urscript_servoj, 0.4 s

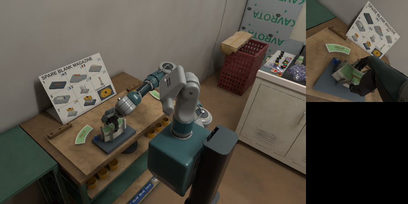R joints 100 33 -96 129 60 -96 103, 454 -23 110, 0 -3 -100, 99 -15 1, 46, tips 15 15 124, 24 76 125, 7 77 126, -10 43 56, -22 42 51. Torso joints 634. Base. Camera -206 537 936, 47 -64 -61, -78 -62 5
servoj([1.7420, 0.5736, -1.6703, 2.2434, 1.0503, -1.6681, 1.7988])
rq_move(132)
set_thumb([0.015, 0.015, 0.124])
set_index([0.024, 0.076, 0.125])
set_middle([0.007, 0.077, 0.126])
set_ring([-0.010, 0.043, 0.056])
set_little([-0.022, 0.042, 0.051])
set_torso([0.634])
set_base([0.000, 0.000, 0.0000])

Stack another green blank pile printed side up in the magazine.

servoj([1.7286, 0.5737, -1.6961, 2.2439, 1.0200, -1.6518, 1.8097])
rq_move(171)
set_thumb([0.016, 0.024, 0.123])
set_index([0.023, 0.071, 0.125])
set_middle([0.006, 0.072, 0.124])
set_little([-0.022, 0.042, 0.050])
